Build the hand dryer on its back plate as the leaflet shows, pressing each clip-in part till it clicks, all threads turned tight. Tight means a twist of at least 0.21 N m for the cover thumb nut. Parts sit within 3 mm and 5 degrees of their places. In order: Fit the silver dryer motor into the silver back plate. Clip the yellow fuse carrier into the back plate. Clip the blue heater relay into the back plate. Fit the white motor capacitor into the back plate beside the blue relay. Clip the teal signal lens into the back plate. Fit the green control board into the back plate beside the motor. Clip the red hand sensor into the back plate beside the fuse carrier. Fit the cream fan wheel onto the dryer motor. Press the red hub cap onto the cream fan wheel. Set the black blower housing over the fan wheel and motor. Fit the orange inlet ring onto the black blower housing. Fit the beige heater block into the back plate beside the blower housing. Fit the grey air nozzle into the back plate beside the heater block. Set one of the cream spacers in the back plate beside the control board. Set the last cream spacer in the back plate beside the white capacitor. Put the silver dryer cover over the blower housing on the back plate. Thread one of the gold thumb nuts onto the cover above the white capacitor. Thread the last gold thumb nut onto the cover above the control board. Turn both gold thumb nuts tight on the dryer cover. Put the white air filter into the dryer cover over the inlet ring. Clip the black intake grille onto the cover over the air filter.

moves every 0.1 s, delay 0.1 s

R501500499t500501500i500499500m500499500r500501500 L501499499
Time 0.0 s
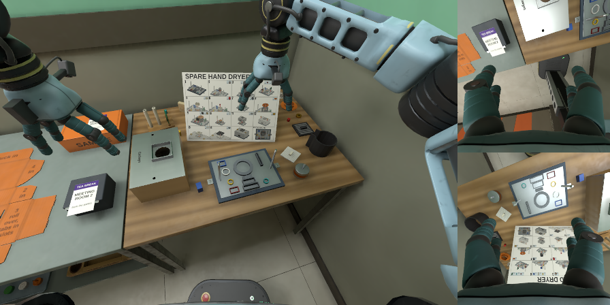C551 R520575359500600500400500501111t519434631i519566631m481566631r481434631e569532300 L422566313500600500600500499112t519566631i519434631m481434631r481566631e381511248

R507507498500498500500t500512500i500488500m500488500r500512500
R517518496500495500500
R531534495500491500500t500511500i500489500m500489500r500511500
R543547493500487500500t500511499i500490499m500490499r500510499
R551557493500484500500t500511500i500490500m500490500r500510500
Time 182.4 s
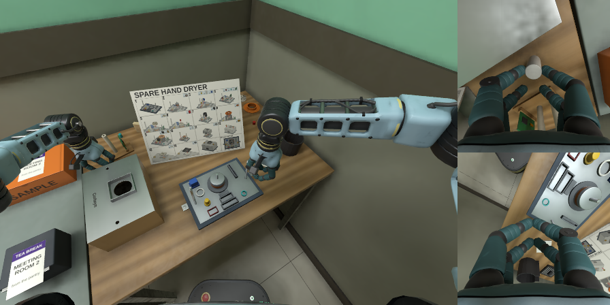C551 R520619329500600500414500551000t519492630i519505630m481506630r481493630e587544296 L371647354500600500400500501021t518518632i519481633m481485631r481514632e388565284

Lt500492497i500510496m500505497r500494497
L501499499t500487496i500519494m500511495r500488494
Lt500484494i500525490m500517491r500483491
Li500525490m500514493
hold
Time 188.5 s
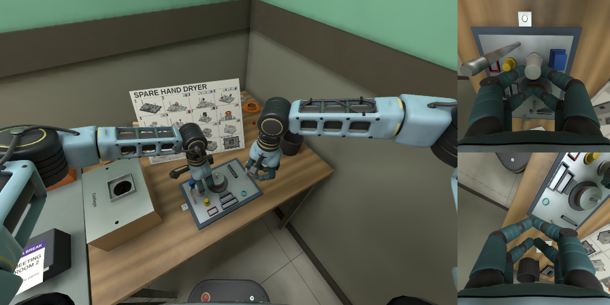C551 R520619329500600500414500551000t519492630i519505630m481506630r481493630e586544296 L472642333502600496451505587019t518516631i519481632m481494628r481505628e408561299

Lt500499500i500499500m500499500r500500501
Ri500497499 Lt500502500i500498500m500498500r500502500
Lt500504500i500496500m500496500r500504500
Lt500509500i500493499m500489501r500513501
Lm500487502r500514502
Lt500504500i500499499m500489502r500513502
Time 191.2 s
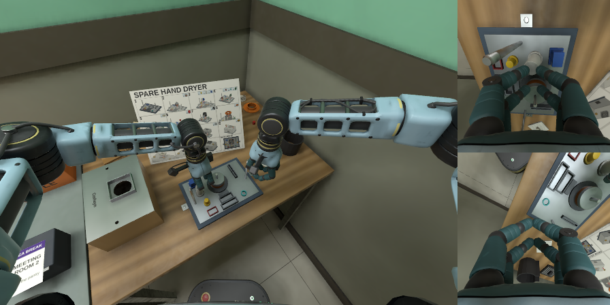C551 R520619329500600500414500551000t519492630i519505630m481506630r481493630e586544296 L472638332502600496451505587005t518509631i519487631m481488631r481512631e407559299

Li500505500m500505500r500495500
L500500499i500505500m500505500r500495500
L500501499i500505500m500504500r500496500
L500503499t500495497i500507497m500507497r500493497
Ri500497499 L500505499t500488494i500517491m500517491r500483491
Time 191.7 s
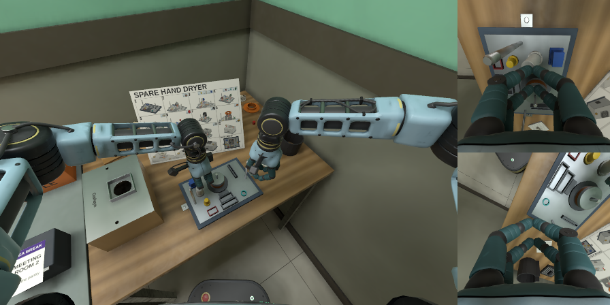C551 R520619329500600500414500551000t519492630i519505630m481506630r481493630e586544296 L472638332502600496451505587000t518505632i519491632m481493632r481507632e407560299

L500508499t500482489i500526484m500526483r500474483
L500510499t500476483i500536473m500536472r500465472
L499511499m500535473r500465473
L499513500t500475484i500535474
L498514500i500534475
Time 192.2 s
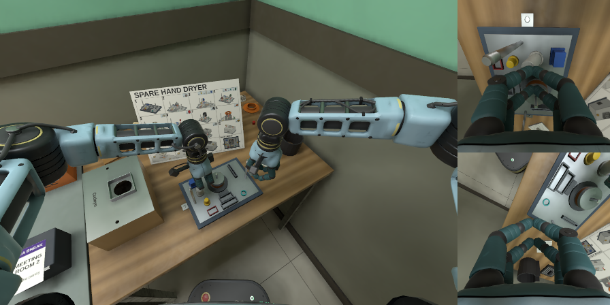C550 R520619330500600500414500551000t519492630i519505631m481506630r481493630e586544297 L472639333502600495451505587000t518503630i519493630m481495631r481505630e408560300

hold
L498514500
L498513500
L498509500
L498504500
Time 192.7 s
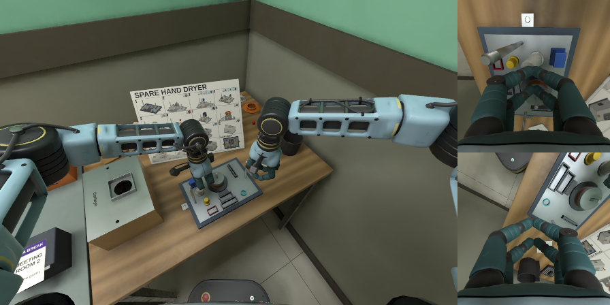C550 R520619330500600500414500551000t519492630i519505631m481506630r481493630e586544297 L472639334501600495451505587000t518502630i519493629m481495631r481505630e408561301

L498499500
L498494499
L499487499
L499481498t500478485
L500483498
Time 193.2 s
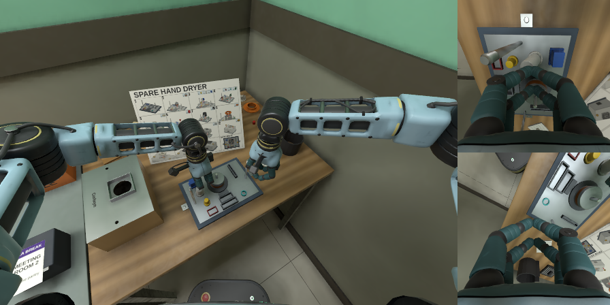C551 R520619329500600500414500551000t519492630i519505631m481506630r481493630e586543295 L472637332502600495451505587000t518501630i519492630m481495631r481505630e407559298

L500489498r500466474
Ri500496498
hold
hold
hold
